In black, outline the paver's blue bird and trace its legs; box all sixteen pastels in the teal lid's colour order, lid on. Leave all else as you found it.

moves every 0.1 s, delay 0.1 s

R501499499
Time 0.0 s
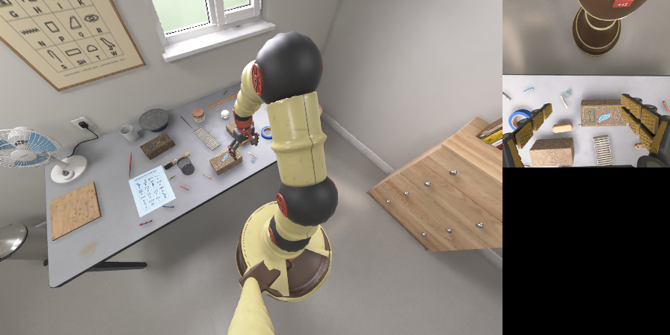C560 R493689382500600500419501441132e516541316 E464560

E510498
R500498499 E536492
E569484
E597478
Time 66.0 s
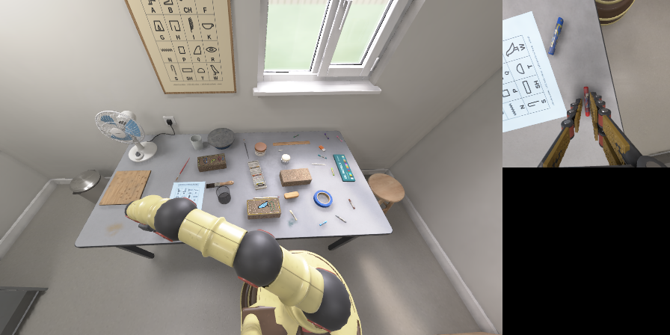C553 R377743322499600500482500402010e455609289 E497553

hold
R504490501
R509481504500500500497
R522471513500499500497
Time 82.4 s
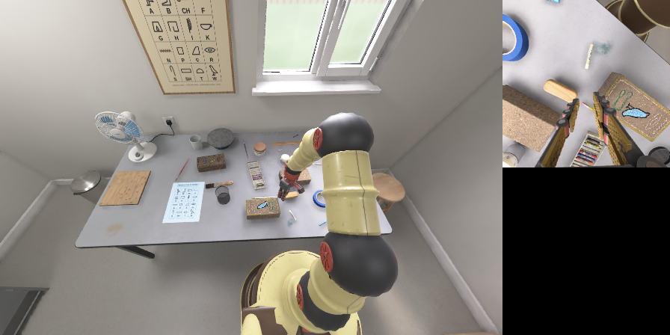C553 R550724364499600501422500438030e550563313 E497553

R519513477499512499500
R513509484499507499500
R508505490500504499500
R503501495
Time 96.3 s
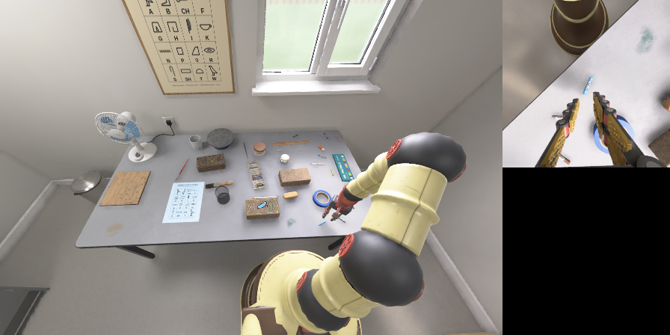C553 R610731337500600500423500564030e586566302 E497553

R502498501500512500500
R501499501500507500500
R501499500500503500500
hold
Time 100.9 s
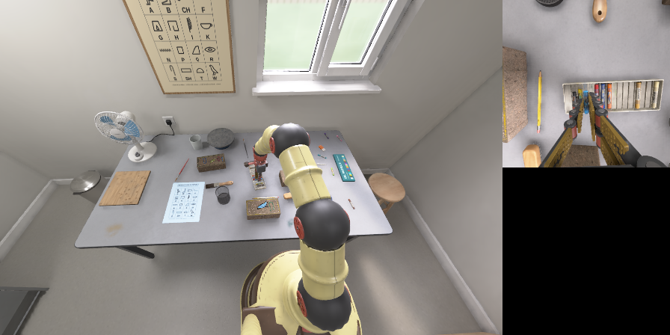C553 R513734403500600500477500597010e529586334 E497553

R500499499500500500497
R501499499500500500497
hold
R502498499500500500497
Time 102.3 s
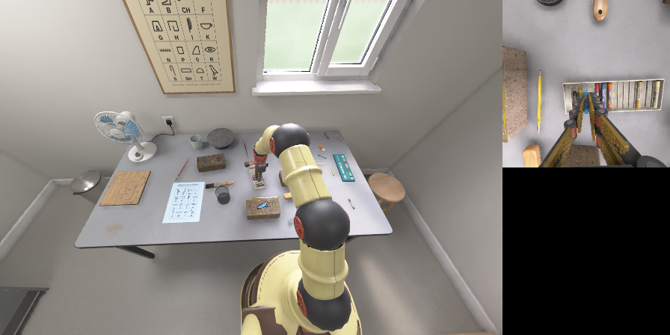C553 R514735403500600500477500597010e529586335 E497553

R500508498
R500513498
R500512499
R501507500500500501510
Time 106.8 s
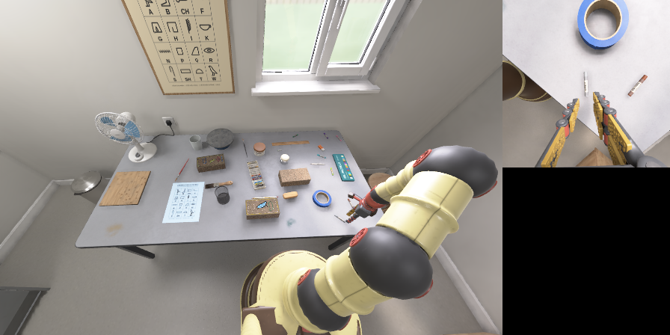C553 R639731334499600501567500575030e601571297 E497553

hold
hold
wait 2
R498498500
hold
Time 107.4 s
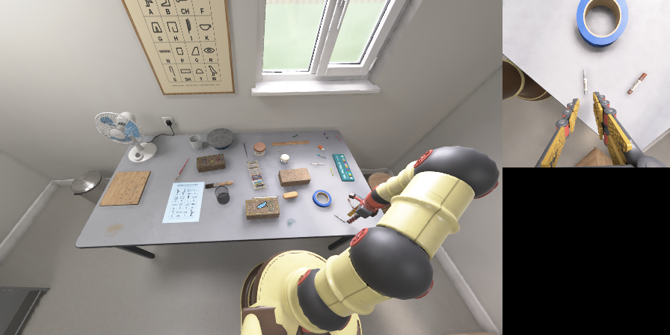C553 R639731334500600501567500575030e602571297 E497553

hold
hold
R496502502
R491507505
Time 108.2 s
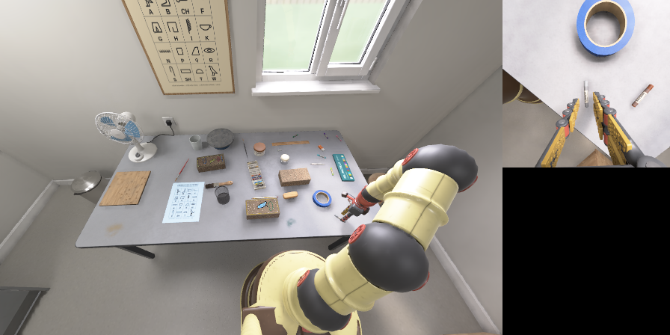C553 R633739339500600499566500575030e601576304 E497553

R496515501
R499508499
R499503499
hold
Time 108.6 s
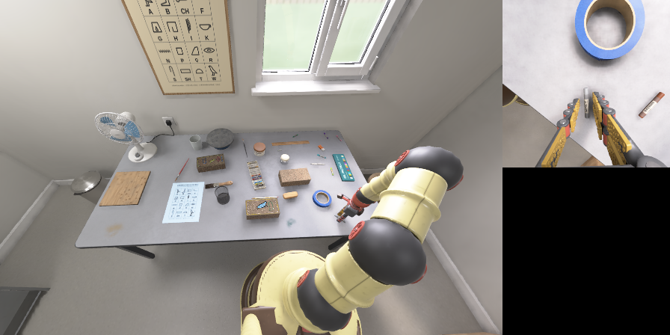C553 R632744339500600500567501575025e602580306 E497553

hold
hold
R499498499500500500497
hold
R499497499501500500497
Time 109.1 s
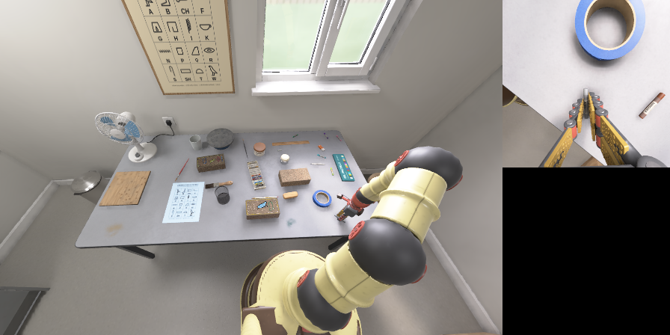C553 R632744340500600500567500575010e602580306 E497553

R497490501501500499497
R493482504500499499497
R481473513500498500497
R467469523500496500497
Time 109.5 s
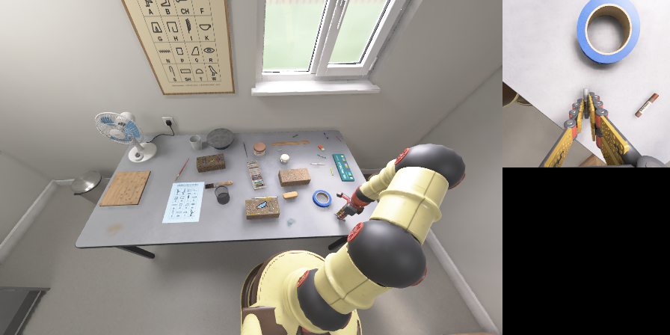C553 R630739341501600500566500575010e600577305 E497553

R455472533500493500497
R447478538500491501497
R444485541500489501500
R443488542500488501500
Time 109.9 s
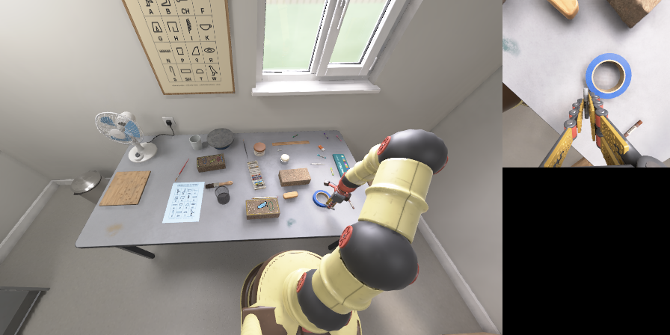C553 R612729355501600500558499582010e587570309 E497553

R443489542500488501497
R442489541500487501497
R442489541501486501497
R442489541501485501497
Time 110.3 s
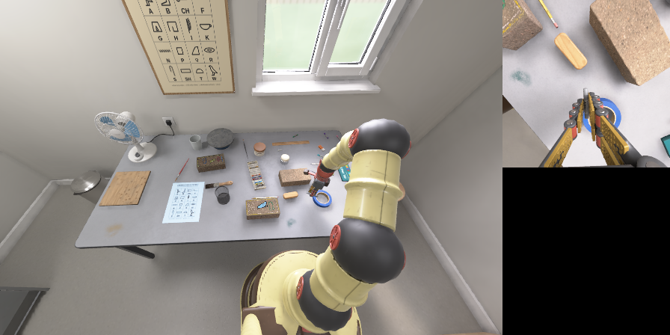C553 R586725374501600500540500592010e569569318 E497553

R442491542501485502497
R442494543500485502497
R442496543500485501500
R442498542501485501500
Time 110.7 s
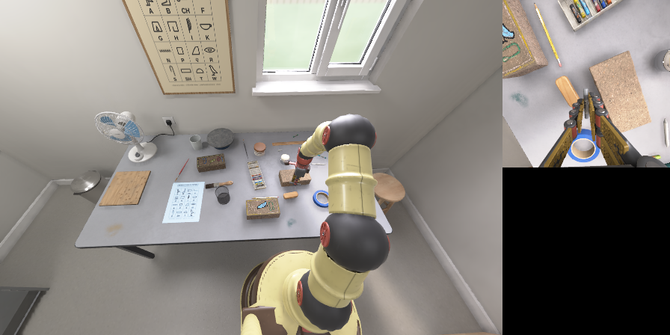C553 R563722392501600499520501598010e556572325 E497553

R442499542501485501497
R443500542501486501500
R444504542501486501497
R444510541501487501500
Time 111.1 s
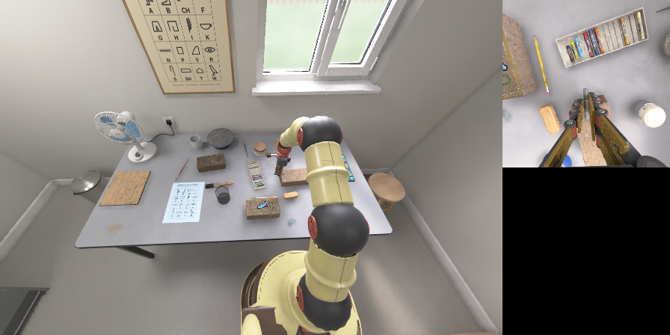C553 R539723409501600500499500600010e543581334 E497553

R445515540501488501500
R447517539501489501500
R452516536501490501500
R459514531501492501497
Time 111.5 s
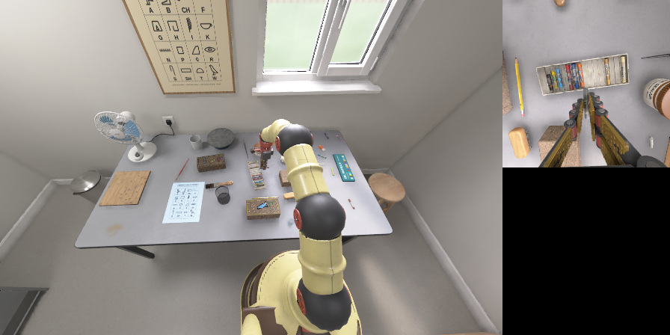C553 R518729425501600499483501599010e532596343 E497553

R467511525501495501497
R475509519501497501500
R484505512501498501500
R490502507501498501500
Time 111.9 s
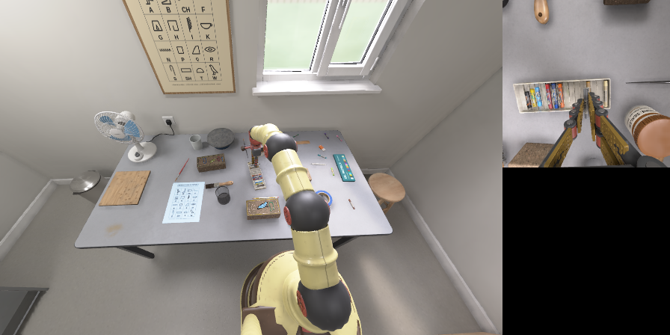C553 R506734434501600499478501597010e526608347 E497553

R496500503
hold
hold
hold
hold
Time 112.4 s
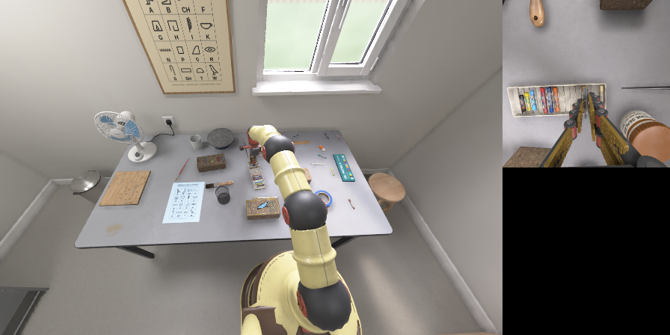C553 R505734435500600500477500597010e525609347 E497553

hold
R502498498
R503498498
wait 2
R501498499
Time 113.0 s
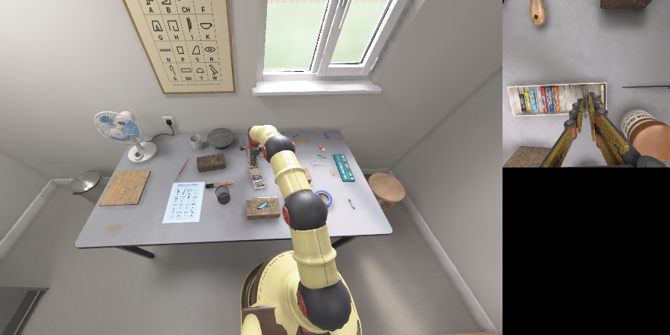C553 R505734435500600500477500597010e526609347 E497553

hold
R501501501
R500507506
R500512507
R500513504
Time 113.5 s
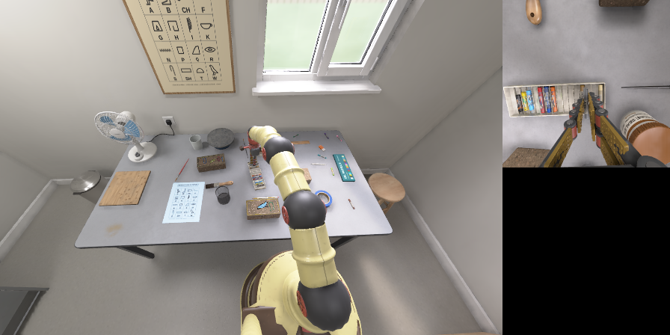C553 R505737437500600499477501597010e525614349 E497553

R501509500501500500510
R501502499501500500505
hold
hold
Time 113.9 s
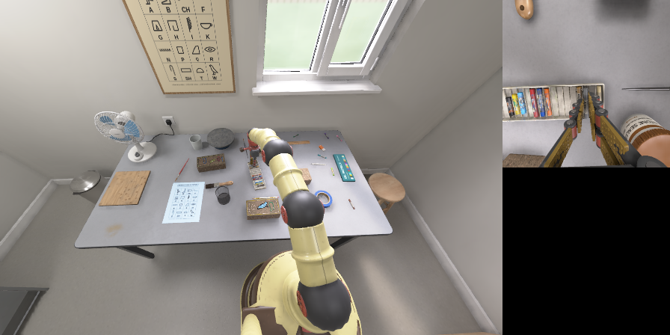C553 R505740437501600500477500597010e525615349 E497553

hold
hold
hold
hold
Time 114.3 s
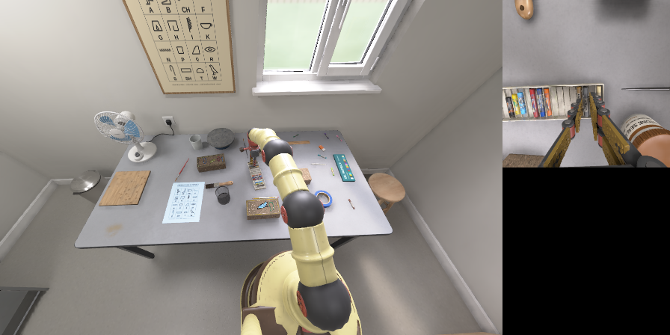C553 R505740437501600500477500597015e525616349 E497553

R504490497
R510482494500499501515
R526474488500497501500
R543473480500493500500
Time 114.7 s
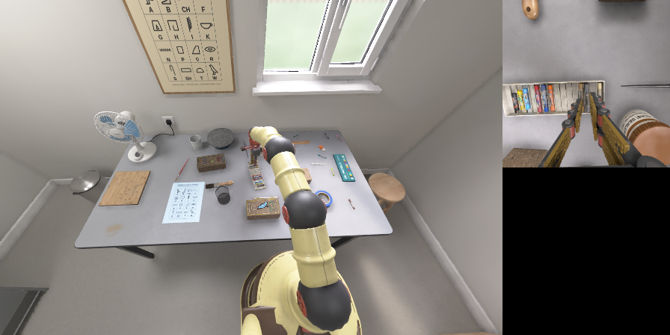C553 R508736436500600500476500597015e527612348 E497553

R555471476500489500500
R561473473500486500500
R564477472499484500500
R566482471499483499500
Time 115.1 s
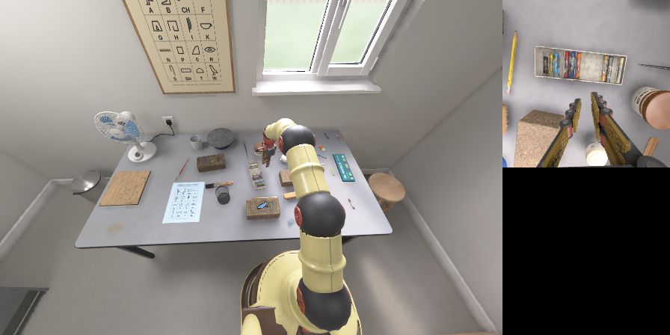C553 R533725425499600501458499591029e541591341 E497553

R567489470499481499500
R567495470499480499500
R567498470499479500500
R568498470500478500500
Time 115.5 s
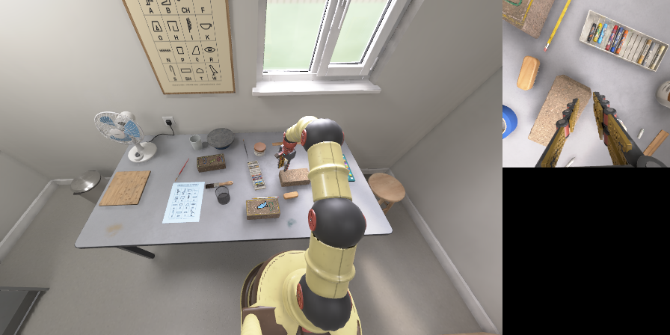C553 R557722415500600501437499578030e551584336 E497553

R568499469500478499500
R567499469500478499500
R567499470499477499500
R567499470499477499500
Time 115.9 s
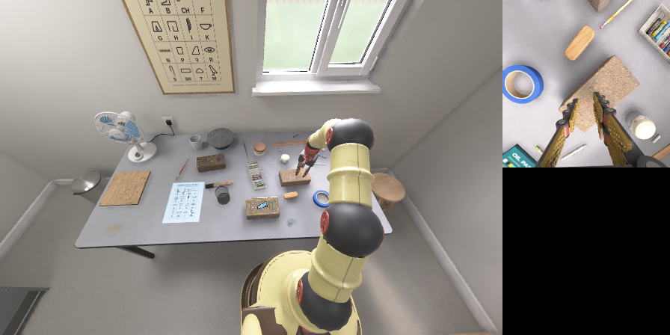C553 R588722401499600501414499550030e570578329 E497553

R567500471500478499500
R566502470500479499500
R566505470500479499500
R565507471500480499500
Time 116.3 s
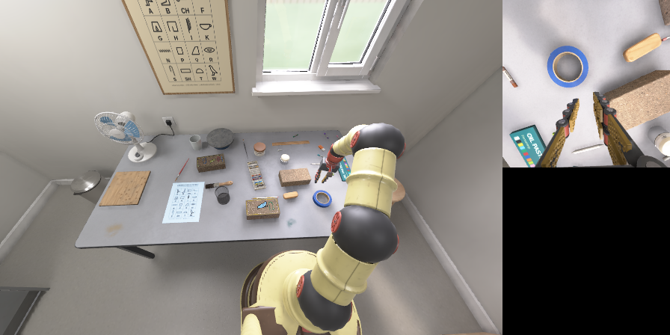C553 R612723391499600501403499525030e581578324 E497553

R565509471500482499500
R563509472500484499500
R558508474500486498500
R551507477500489498500
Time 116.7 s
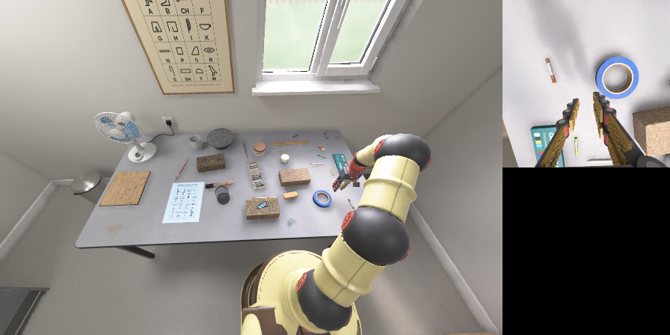C553 R638727379499600500400499500030e596582319 E497553

R541505481500492499500
R532504485500494499500
R521502490500496499500
R512501494
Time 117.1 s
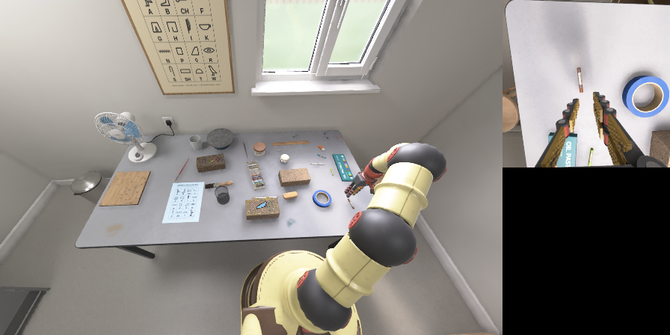C553 R654730372499600500401499489030e605587315 E497553

R505499497
R502498499500500499500
R500498499
hold
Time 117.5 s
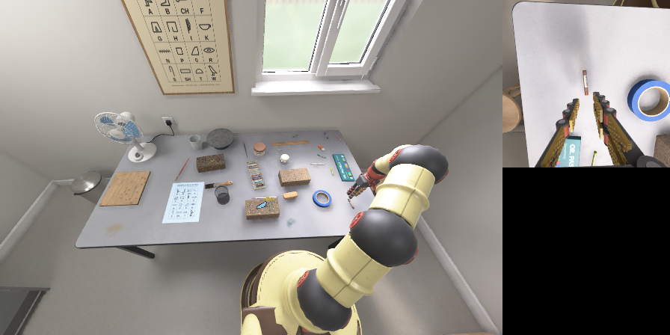C553 R657731371500600500401500488030e607588315 E497553

hold
hold
R498498499
R497497499
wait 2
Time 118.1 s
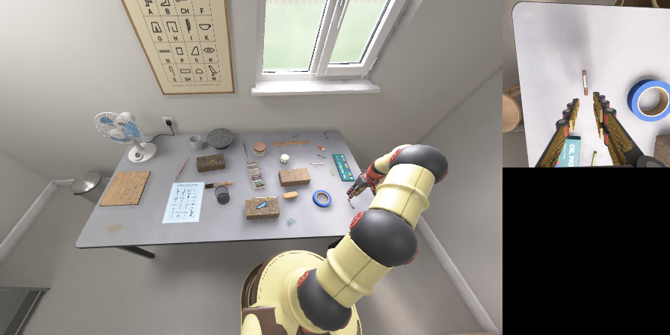C553 R656731371500600500401500488030e607587315 E497553

R499499499
hold
R499500498
R500503494500499500500
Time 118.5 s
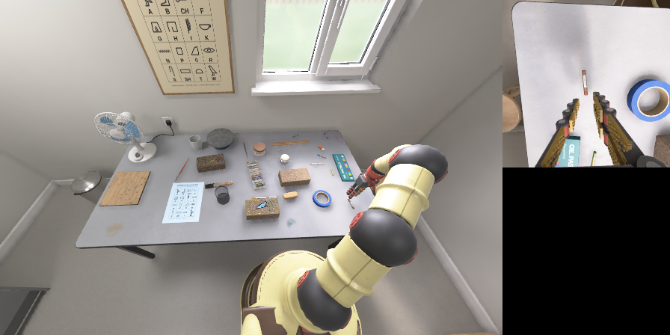C553 R656731371500600500401500488030e607588315 E497553

R501509487
R502516480500498500500
R502521479500497500500
R502521485
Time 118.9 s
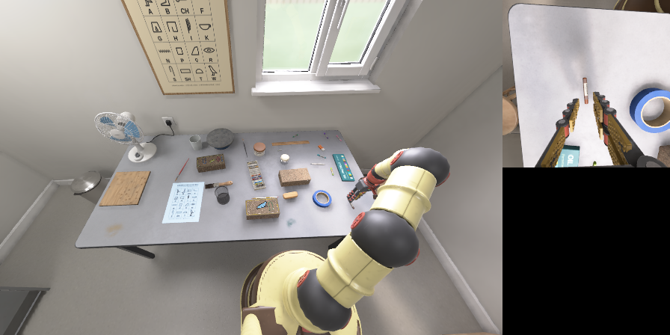C553 R657736366499600500401499485030e609589314 E497553

R501518493500499499477
R499512497
R498506499
hold
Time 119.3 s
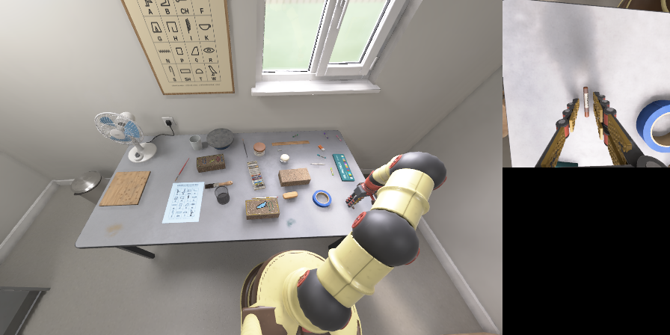C553 R657744363500600500401500484030e611594314 E497553

hold
hold
Re505500503
hold
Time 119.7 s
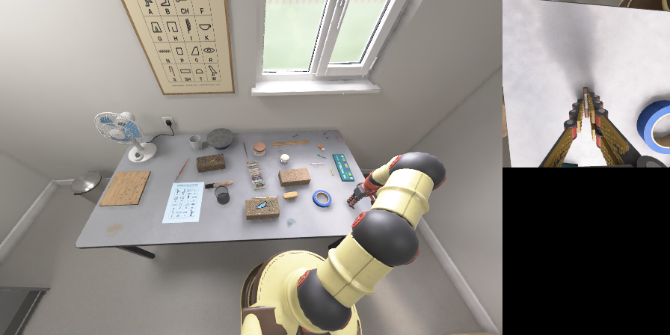C553 R657744363500600500401500484010e611594314 E497553

hold
R500498499501500500497
R500498499501500500497
R500498499500500500497
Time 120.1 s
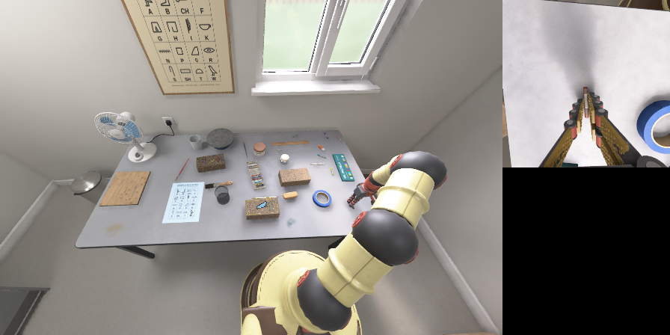C553 R657744363500600500401500484010e612593314 E497553

R499498499500500500497
R499498500500500500497
R498495500500500500497
R496488501500500500497
